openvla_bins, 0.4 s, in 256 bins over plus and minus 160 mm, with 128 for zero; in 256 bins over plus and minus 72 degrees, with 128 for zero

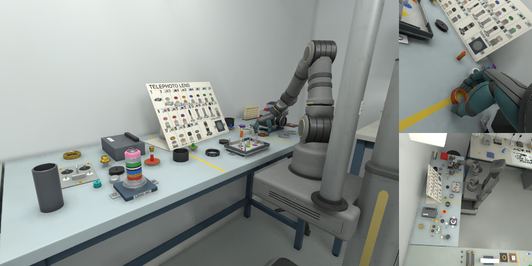R 326 3 1120, -2 96 28, -94 -12 32, 37, tips 13 12 104, 21 60 106, 5 62 105. Base. Camera 314, 2 -96 -27

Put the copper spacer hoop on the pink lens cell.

128 128 128 128 128 128 61 128 139 127 127 126 128 128 123 127 128 128 128
